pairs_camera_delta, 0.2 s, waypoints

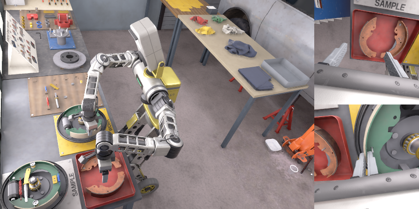R -366 152 1309, -18 71 68, -52 -66 55, 6. L -235 285 1050, -18 71 68, -30 -70 65, 90. Base. Camera 1165, 18 -71 -68

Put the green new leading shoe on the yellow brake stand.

R: grip=+13 | L: position x=+0 y=+0 z=+0 | base forward=+0 left=+0 turn_left=+0.0
